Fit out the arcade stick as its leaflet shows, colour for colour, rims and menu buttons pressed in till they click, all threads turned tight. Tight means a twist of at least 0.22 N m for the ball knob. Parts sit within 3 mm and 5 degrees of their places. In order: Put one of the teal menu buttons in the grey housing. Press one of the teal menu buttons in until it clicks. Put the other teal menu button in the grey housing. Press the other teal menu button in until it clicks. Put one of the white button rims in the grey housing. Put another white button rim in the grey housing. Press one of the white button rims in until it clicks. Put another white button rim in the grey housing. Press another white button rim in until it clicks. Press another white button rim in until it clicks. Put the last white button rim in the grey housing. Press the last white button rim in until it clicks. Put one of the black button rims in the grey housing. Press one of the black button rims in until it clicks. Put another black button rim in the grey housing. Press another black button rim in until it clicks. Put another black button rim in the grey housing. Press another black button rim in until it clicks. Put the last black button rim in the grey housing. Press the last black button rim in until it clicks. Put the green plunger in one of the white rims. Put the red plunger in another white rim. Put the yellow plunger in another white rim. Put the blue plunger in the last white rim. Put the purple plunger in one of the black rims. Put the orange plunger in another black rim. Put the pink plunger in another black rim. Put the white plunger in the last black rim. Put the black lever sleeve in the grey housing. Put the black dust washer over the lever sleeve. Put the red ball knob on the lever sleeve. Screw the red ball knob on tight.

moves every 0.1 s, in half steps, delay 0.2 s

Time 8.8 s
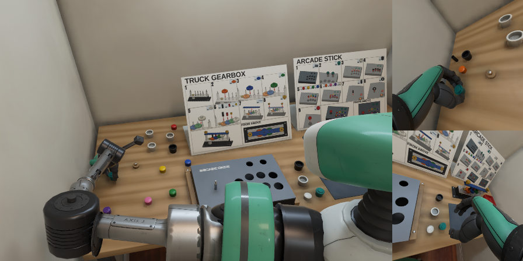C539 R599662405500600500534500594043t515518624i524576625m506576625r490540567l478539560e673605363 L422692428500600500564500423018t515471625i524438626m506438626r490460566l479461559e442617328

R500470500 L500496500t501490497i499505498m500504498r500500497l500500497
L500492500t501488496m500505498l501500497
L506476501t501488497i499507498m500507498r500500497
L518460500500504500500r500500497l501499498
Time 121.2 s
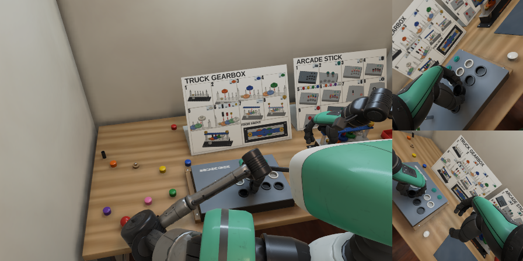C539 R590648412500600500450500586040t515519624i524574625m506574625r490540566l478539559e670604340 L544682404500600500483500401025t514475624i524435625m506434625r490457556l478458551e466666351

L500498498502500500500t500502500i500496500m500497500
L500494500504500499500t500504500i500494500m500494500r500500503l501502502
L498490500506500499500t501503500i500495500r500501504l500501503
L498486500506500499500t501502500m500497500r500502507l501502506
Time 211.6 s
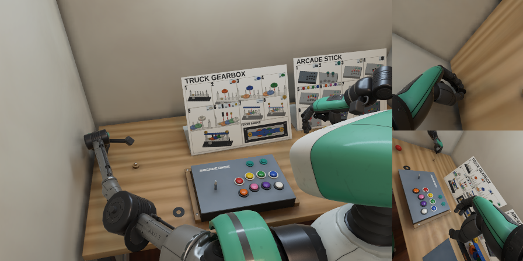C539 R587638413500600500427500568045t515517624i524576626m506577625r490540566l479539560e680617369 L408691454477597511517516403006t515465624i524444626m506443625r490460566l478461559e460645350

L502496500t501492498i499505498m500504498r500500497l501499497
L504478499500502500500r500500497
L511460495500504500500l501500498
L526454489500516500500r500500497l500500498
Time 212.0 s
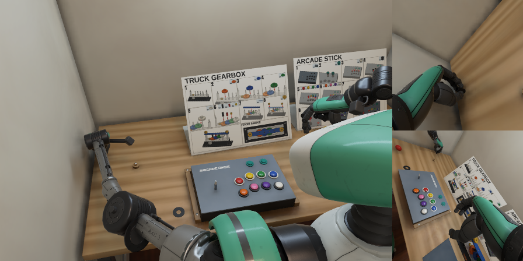C539 R587638414500600500427500568045t515517624i524576626m506577625r490540566l479539560e680617369 L409690454477597511516516403005t515464624i524444625m506443625r490460562l479460556e459644350

L543460481500530500500e469500458
L564468474500538498500m500504499r500499497l500500498e466504447
L580472470500540498500e469506444
L584478470498542498500r500499498l500499498
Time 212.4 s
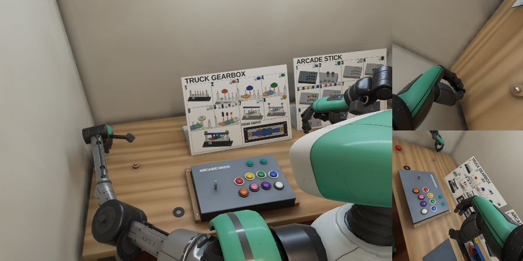C539 R587637414500600500427500568045t515517624i524576626m506577625r490540566l479539560e680617369 L417681451479596516499516401005t515464624i524444625m506443625r490460559l479460553e453645341

L578482472498542498500
L574484471498540498500
L575484469500540498500r499499499l500499499
L575484467500540498500
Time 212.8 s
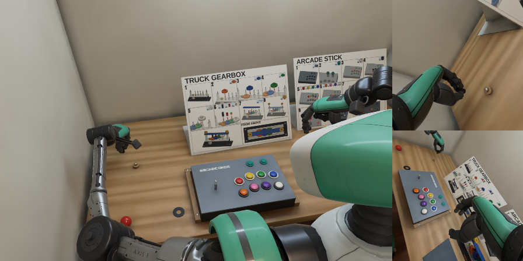C539 R587638414500600499427500568045t515517624i524576626m506577625r490540566l479539560e680617369 L436677445484596521468515407005t515464624i524444625m507443625r490459557l478459551e449646332

L577484464498540498500
L584484460498540498500
L588484457498542498500
L595484450498542498500
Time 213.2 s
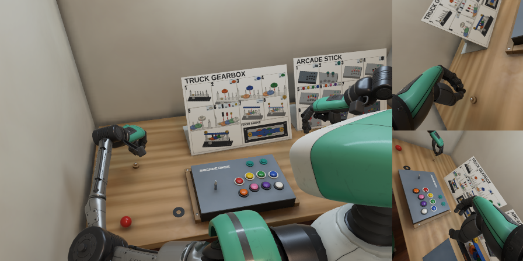C539 R587638413500600500427500568045t515517624i524576626m506577625r490540566l479539560e680617369 L452673437491596525443515419005t515464624i524444625m507443625r490458556l478459551e447646326

L598482446501540496500
L600482442501538496500
L598484440498538498500e491490477
L598484440498538498500e492490483
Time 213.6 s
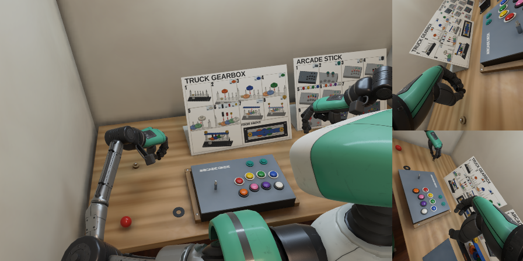C539 R587638413500600500427500568045t515517624i524576626m506577625r490540566l479539560e680617369 L470670428498596527425516436005t515464624i524444625m507443625r490458556l478459551e445645320

L598484440498538498500
L598484440498538498500
L600484440498536498500
L598484442500534498500
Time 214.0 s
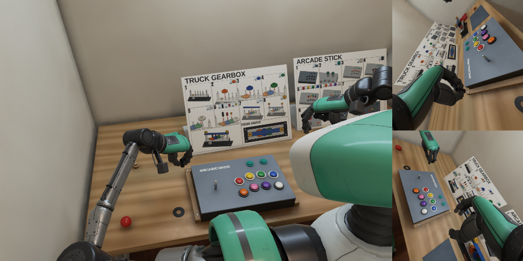C539 R587637413500600500427500568045t515517624i524576626m506577625r490540566l479539560e680617369 L493667414505597525409515461005t515464624i524444625m507443625r490458556l478459551e444644318

L594486443500532498500
L570490457498526498500
L546498474498520498500
L522508489
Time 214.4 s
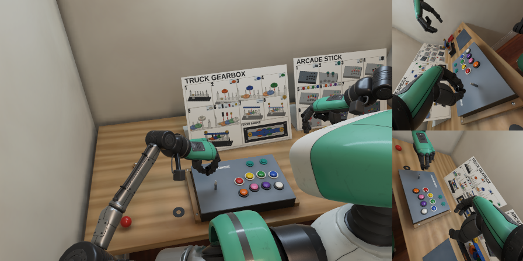C539 R588637413500600500427500568045t515517624i524576626m506577625r490540566l479539560e680617369 L510665403510597524403515480005t515464624i524444625m507443625r490458556l478459551e445646319

L507514495
L500512498
hold
hold
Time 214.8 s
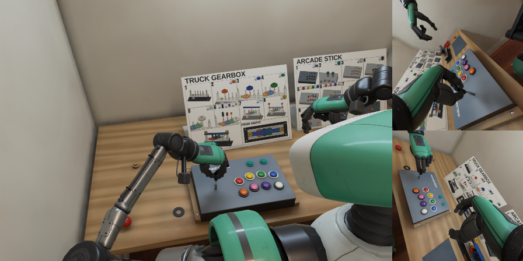C539 R587638413500600500427500568045t515517624i524576626m506577625r490540566l479539560e680617369 L512667402511597523403516483005t515464624i524445625m506443625r490458556l478459551e445647319

hold
Lt500492497r500499500
hold
hold
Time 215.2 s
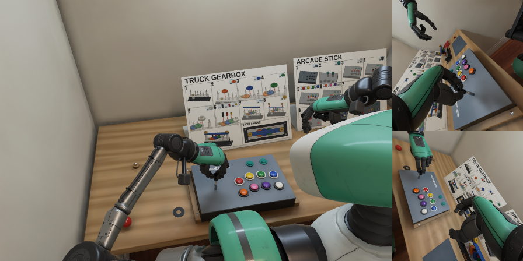C539 R587638413500600500427500568045t515517624i524576626m506577625r490540566l479539560e680617369 L512667403512597523403516483005t515464624i524445625m506443625r490458556l478459551e445647319

hold
hold
L500502498
L499504496
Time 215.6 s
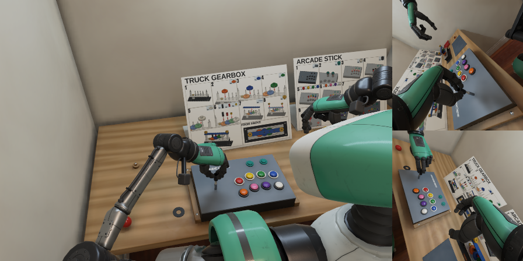C539 R587638413500600500427500568045t515517624i524576626m506577625r490540566l479539560e680617369 L512667403512597523403516483005t514463624i524444625m506443625r490457556l478459551e445647319

L500504498
L502506500
L502508502
L501510504
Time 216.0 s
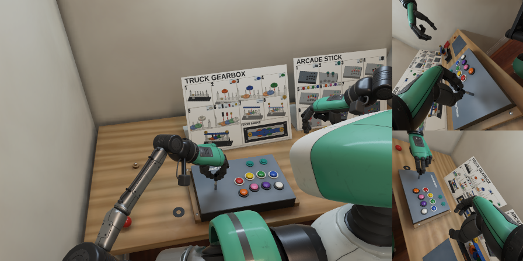C539 R587637413500600500427500568045t515517624i524576626m506577625r490540566l479539560e680617369 L512668402512596523403516483004t514463624i524445625m506443625r490457556l478459551e445647319

L500514502
L498518500t502494499m500505498
L498522498
L500522500
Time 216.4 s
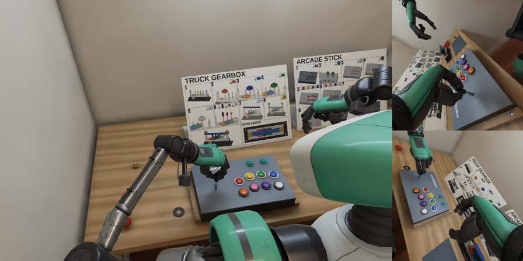C539 R587638413500600500427500568045t515517624i524576626m506577625r490540566l479539560e680617369 L512670403512597523403516483005t514463624i524445625m507443626r490457556l478459551e446648319

L502524498
L502524500
L500524500
L500524500
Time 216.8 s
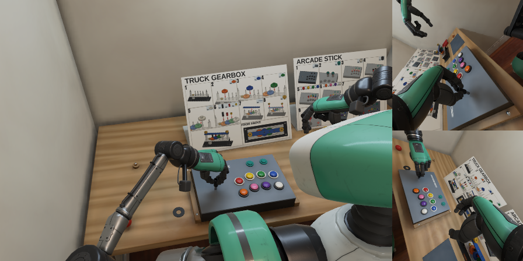C539 R587637413500600500427500568045t515517624i524576626m506577625r490540566l479539560e680617369 L512675402512597523403516482005t514464624i524445625m507443625r490457556l478459551e446649318

L500514500
hold
hold
Ri500501500
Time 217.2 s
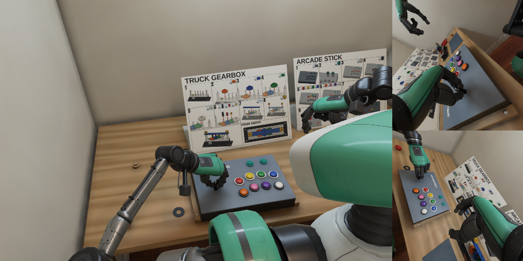C539 R587637413500600500427500568045t515517624i524576626m506577625r490540566l479539560e680617369 L512678403512597523403516483005t514464624i524445625m507443625r490457556l478459551e446649317

Rt500497501i499505501m500495498
Rt500488501i497514501m499483489
Rt500478500i495523500m499470471
Rt500476498i494523497m500474461 Lt502492498
Rt500482498i494514497m501485463
Ri496505498m501495482
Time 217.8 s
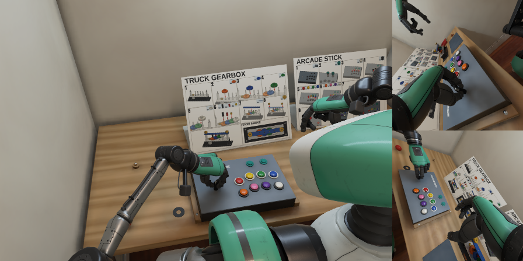C539 R587638413500600500427500568058t515501625i520597627m505552604r490540566l479539560e680617369 L512678403512597523403516483005t514464624i524445625m507443625r490457556l478459551e446649317

Rm501498493
Rm500500496
Rt500507502i500498501 L502502500500502500500t502494498i499503499m499504498
Rt500513501i500492501 Lt501498499i500501499m500501499
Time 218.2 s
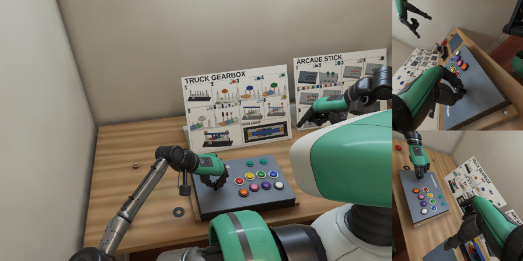C539 R587638413500600500427500568071t515488623i515605624m506543576r490540566l479539560e680617369 L512678403512597523403516483005t515464624i524445625m507443626r490457556l478459551e446649317

Rt500515500i500489501 L500502500t500501500i500499500m500499500
Rt500511498i500488500 L500502500t500501500m501498500
R496500499t500508493i500487491 Lt500502500i500498500m500498500
R478508495t501510486i500487485 Lt500502500i500497500m500498500
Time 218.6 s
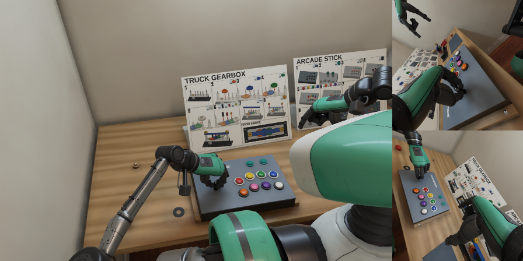C539 R587638413500600500427500568052t515502624i515595625m506544574r490540566l479539560e680617369 L512678403512597523403516483007t515465624i524444625m507442626r490457556l478459551e446650317

R455520490t501510485i501490484 Lt500506500i500493500m500494500r500501501l500501501
R427532485500498500500t500504498i500498499l500500499 L500498500t500510500i500488500m500489500r500501504
R408538480t500501497i500500498 L500494500t501514500i500485500m500486500l501502505
R398542477t499501499i500499499 L498476500t501517500i500483500m500484500r500501507l501501504
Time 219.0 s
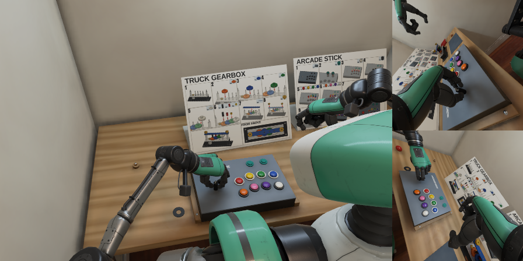C539 R579641412500600499426500568032t516515610i516579611m506544574r490540566l479539560e675618375 L512678402512597523403516483020t514471624i524437625m507435626r490458557l478459552e446650317

R396544475t500504496i501495495m500500498r500500498l500501499 L494456501500498500500t500512500e493482505
R398544475502498500500t500507498i501493498m500500497r500500497l501500497 L475444509498490500500r500501505l500500502
R398544477t500498500i500501500m500500501r500500501l500500501 L449446518494482501500t500502500r500500502
R396544477t500498498i499503499 L422456526492478501500r500500502l500500502
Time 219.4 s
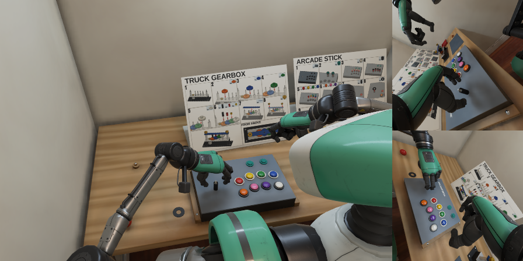C539 R558650407501600499426501567026t516518609i516575608m506544572r490540564l479539558e659620388 L510671403511597523403515481052t515487624i524420625m507420626r490459564l478460556e445647318

R396546477r500500502l500500502 L403466532492476501500
R396546477500498502500i500501499 L395472535492474501500l501500502
R396544477 L393474533492470501500
R398544477 L393472531492470501500
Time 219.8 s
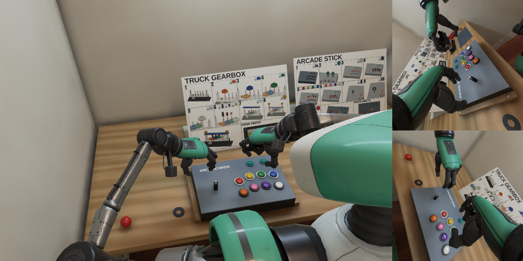C539 R539659403501600500425501566030t516516607i516578608m506544574r490540566l479539560e638622396 L495663408508598519407514466053t515487624i524420625m507419626r490459566l478461558e444642317

R398544477 L394472525490468501500l500500501
R396544477502498500500 L401472516490466503500
R396544479 L409472504490464503500
R398546479 L416470493490464503500
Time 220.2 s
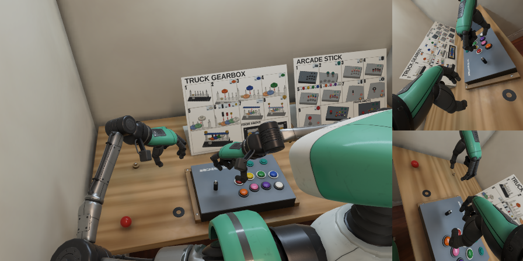C539 R514669397501600499424501565030t516516607i516578608m506544574r490540566l479539560e617625398 L470657414504599513419510443053t515487624i524420625m507419626r490459566l479461559e443639318

R402550479 L421468484488464502500e491468479
R406558480502498502500 L428470479488464502500
R414564481 L432470479490464501500
R435564486 L444476483492470501500
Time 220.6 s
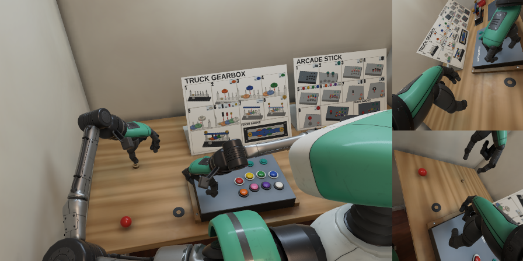C539 R496678393501600499424501565030t516516607i516578608m506544574r490540566l479539560e596630393 L455652412501600506434505425053t515487624i524420625m507419626r490459566l479461559e441633314

R459558493e465540475 L457482486494480501500
R482544500e486542484 L481490493496490501500
R496530503e499534490 L496496498
R500514502
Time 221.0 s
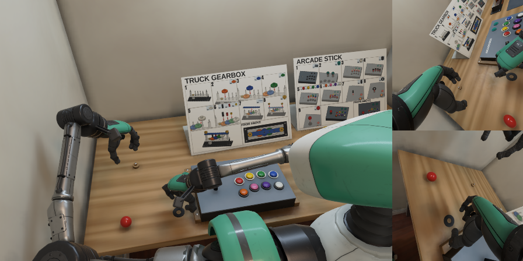C539 R484691390501600500423501564030t516516607i516578608m506544574r490540566l479539560e587637388 L444648408500600501449501414053t515487624i524420625m507419626r490459566l479461559e440631312

R500504500500500502500
hold
R502500500
R502500500
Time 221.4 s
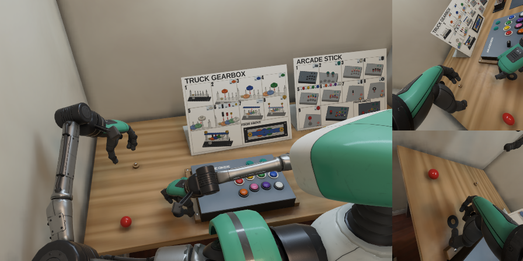C539 R484694390500600500423500564030t516516607i516578608m506544574r490540566l479539560e587639387 L444647408500600500450500414053t515487624i524420625m507419626r490459566l479461559e440630312

hold
hold
R500510502
R501520504
R502528502
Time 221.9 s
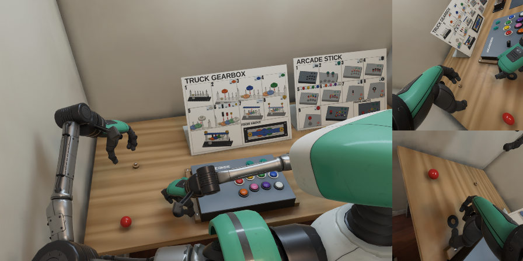C539 R484694391500600500423500564030t516516607i516578608m506544574r490540566l479539560e587639387 L444647408500600500450500414053t515487624i524420625m507419626r490459566l479461559e440630312

R500528502
R500520500e499518494
R500512500e501520496
Re502512498
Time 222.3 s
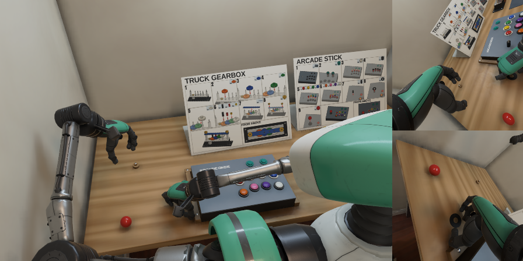C539 R484700391500600500423500564030t516516607i516578608m506544574r490540566l479539560e587642386 L444647408500600500450500414053t515487624i524420625m507419626r490459566l479461559e440630312

hold
hold
L498500500
Rt500502500i500497500
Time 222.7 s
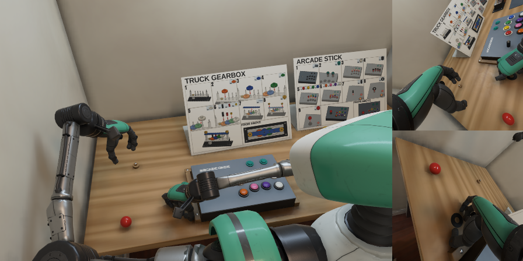C539 R484700391500600500423500564029t516516607i516578607m506544574r490540566l479539560e587643386 L444647408500600500450500414053t515487624i524420625m507419626r490459566l479461559e440630312

R502504500t501505500i501495500
hold
Rt501505500i500495501
R500504500i500495501
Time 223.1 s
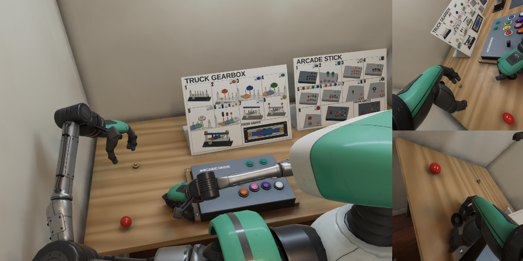C539 R484700391500600500423500564023t516520607i517574607m506544574r490540566l479539560e587644386 L444647408500600500450500414053t515487624i524420625m507419626r490459566l479461559e440631312

hold
Ri500495500
Rt500501500i500495500
Rt500499500i500499500
R502496498t500503499i500497499m500500498r500500499l500500499
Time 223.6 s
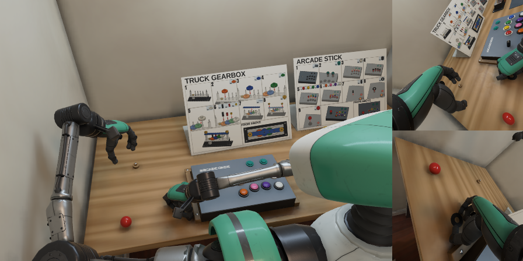C539 R484700391500600500423500564020t517522607i517569608m506544574r490540566l479539560e587644386 L444647408500600500450500414053t515487624i524420625m507419626r490459566l479461559e440631312

R502486498t500506498i501495498m500500497r500500497l500500497
R502466500t500507498i501494498m500500497l501500497
R508448503t500508497i501492497m500500497r500500497
R525428509500496500500m500500497r500500497l501501497
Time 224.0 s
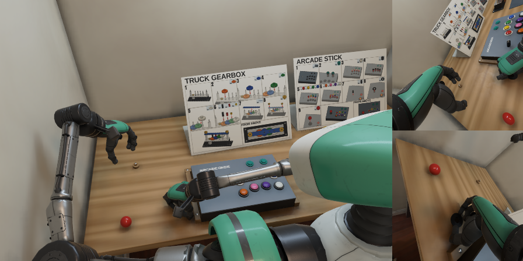C539 R484696391500600500423500564019t517523607i517570608m506544571r490540563l479539557e588642387 L444648408500600500450500414053t515487624i524420625m507419626r490459566l479461559e440631312

R546418518500492500500m500500497e547468530
R569424527500488500500t501507498m500500497r500500497l500500498e570474535
R584440535500486498500m500500497r500500497l500500498e588480534
R594454538500484498500
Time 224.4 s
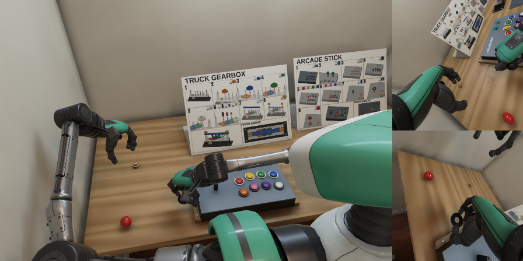C539 R495680395499600501420499559019t517523607i517570608m506544567r491540560l479540554e597636392 L444648408500600500450500414053t515487624i524420625m507419626r490459566l479461559e440630312

R592464538498486498500m501500497r499501498l500501498
R575476530498488500500
R552488521498490500500
R527504510t500507497m500501498r500501499l500501499
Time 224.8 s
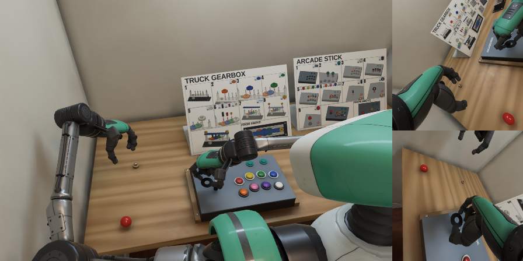C539 R510674402500600501415499552019t517523607i517569608m507544564r490541558l479540552e616633397 L444647408500600500450500414053t515487624i524420625m507419626r490459566l479461559e440630312

R510514503
R502512500500498498500
R500504500r500501499
R500500500500500500500
